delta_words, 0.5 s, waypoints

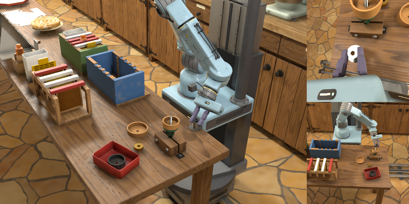R 147 752 1073, -49 65 -58, -77 0 64, 23. Base. Camera 1657, 0 53 85, 100 0 0

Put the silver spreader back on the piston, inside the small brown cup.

R left 54 up 91 near 24 tipnear 1 cw 6 close 23 B500500500
